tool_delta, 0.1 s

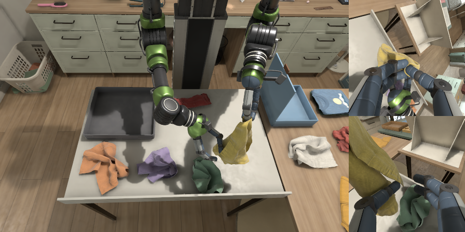R 169 655 278, 56 50 -66, -76 0 -65, 24, tips 0 -21 146, 12 20 147, -12 20 147. L 236 488 329, 2 77 -64, -51 -55 -66, 0, tips 0 6 142, 12 -6 144, -12 -6 145. Base. Camera 868, 3 83 55, 100 -3 0

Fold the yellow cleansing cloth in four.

R493491491500500500499t500500500i500500500m500500500 L500500500t500493497i500505498m500507497 B500500500
